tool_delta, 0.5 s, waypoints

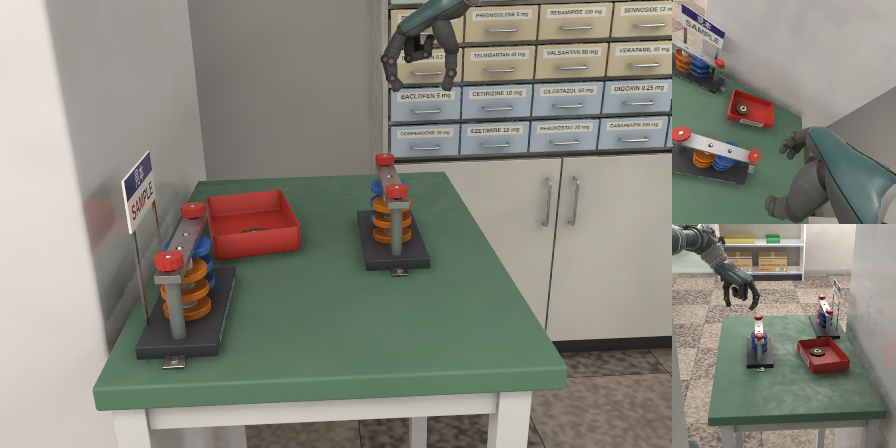R 126 180 1029, 0 100 1, -97 0 26, 60, tips 15 9 124, 24 84 126, 6 84 125, -10 41 63, -22 40 58. Camera 406, -1 37 93, 100 3 0

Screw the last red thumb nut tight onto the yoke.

R496489493501500491501t500499500i500500500m500500500r500499503l500499501
